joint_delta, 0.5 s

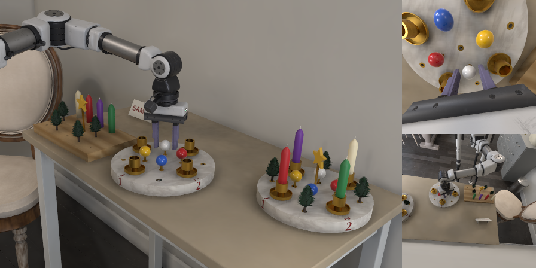R joints -17 99 98 101 83 79 72, 672 -281 62, 0 -1 -100, -42 91 -1, 42. Torso joints 610. Base. Camera -251 -1058 575, 76 54 -37, 59 -80 5

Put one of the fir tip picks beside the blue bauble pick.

R435543447561456531502508
